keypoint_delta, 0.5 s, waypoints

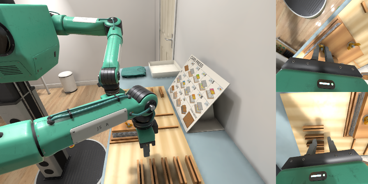R -6 439 341, 0 100 1, -18 -1 98, 38. L -143 463 576, 0 100 0, 79 0 62, 19. Base. Camera 1360, -4 51 86, 100 7 0

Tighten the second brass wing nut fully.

L500500500515500511485500489 B500500500
